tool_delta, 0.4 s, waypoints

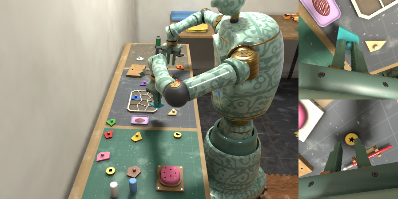R 132 754 1583, -1 100 1, 91 1 -42, 25. L 33 743 1116, 0 100 -1, 73 1 68, 13. Camera 847, 0 55 84, 100 1 0

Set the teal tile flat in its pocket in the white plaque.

R610523516500500502500 L567528528500501428487
